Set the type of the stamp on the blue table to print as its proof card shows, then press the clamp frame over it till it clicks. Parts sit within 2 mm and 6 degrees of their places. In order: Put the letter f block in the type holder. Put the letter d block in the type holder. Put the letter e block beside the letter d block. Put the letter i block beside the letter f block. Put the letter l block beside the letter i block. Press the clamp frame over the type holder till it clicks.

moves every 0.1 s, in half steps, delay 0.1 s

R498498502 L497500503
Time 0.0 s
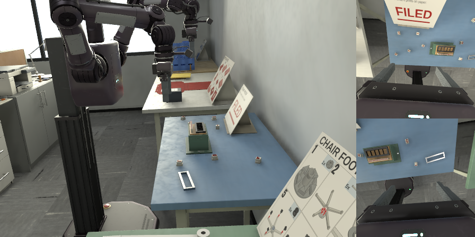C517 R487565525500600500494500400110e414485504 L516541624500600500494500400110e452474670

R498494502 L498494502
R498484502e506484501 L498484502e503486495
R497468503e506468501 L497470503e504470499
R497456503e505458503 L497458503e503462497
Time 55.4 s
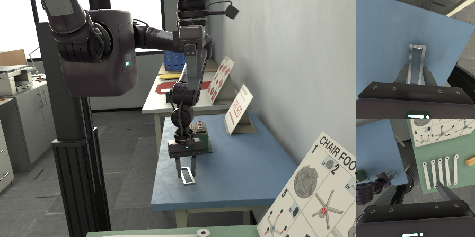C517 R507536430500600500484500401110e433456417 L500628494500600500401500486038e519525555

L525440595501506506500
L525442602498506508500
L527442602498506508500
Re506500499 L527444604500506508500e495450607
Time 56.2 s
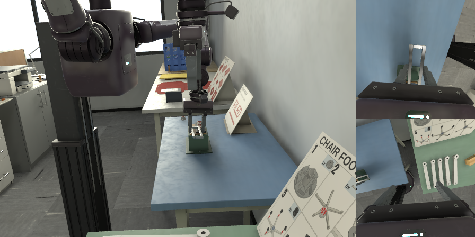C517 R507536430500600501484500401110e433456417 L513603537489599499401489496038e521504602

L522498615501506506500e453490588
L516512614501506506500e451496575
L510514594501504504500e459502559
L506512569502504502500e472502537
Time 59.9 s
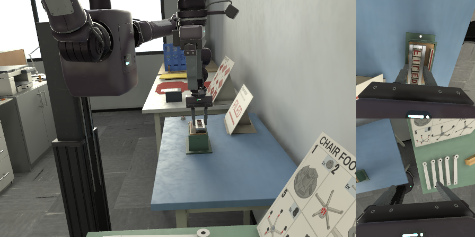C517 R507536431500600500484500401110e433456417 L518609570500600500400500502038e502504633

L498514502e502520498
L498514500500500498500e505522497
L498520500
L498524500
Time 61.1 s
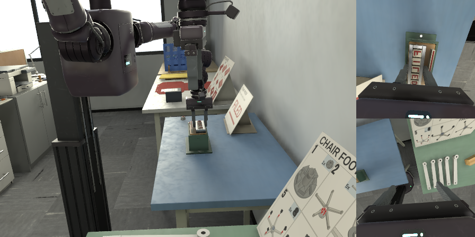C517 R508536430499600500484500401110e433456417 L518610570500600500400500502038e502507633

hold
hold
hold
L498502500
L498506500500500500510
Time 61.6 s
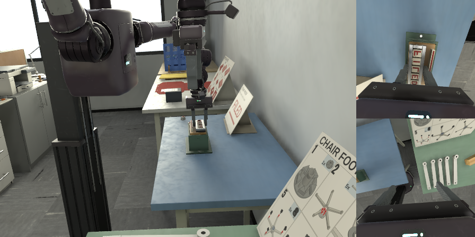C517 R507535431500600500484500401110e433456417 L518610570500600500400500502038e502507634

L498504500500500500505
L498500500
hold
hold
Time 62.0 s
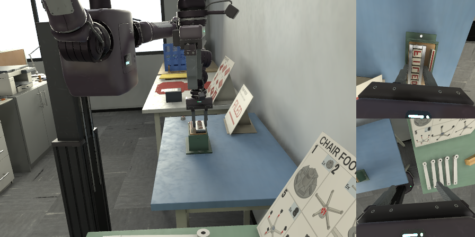C517 R507535431500600500484500401110e433456417 L518611570500600500400500502042e502507633

hold
L498498502
L498486502
L498468502
L498442500
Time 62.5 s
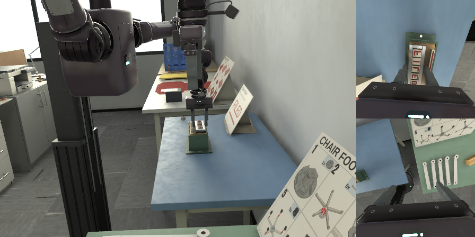C517 R507536431500600500484500401110e433456417 L518610570500600500400500502043e502507634

L498418500
L498408500e483460511
L498412502e485448503
L498434502e490458500
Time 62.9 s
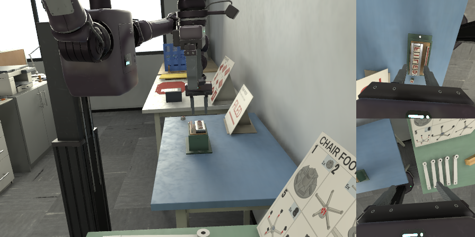C517 R507536431499600500484500401110e433456417 L518593570500600500400500502043e498501636

L498460500e494468499
L498482502
hold
hold
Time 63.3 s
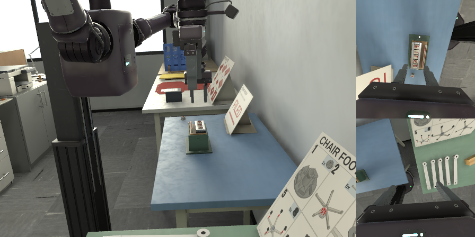C517 R507536430500600500484500401110e433456417 L518583570500600500400500502043e496494637

hold
hold
hold
hold
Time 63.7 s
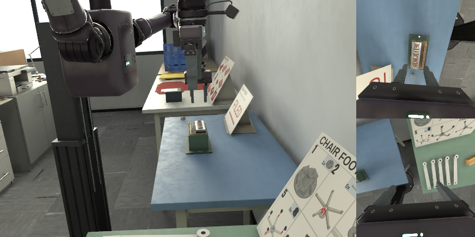C517 R507535431500600500484500401110e433456417 L518583570500600500400500502043e496494637

hold
hold
hold
hold
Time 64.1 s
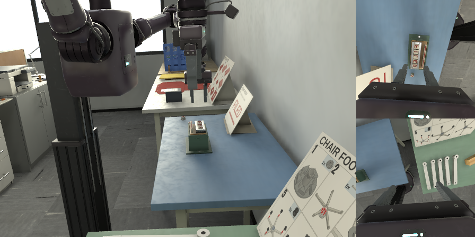C517 R507536431500600500484500401110e433456417 L518583570500600500400500502043e496494637

done
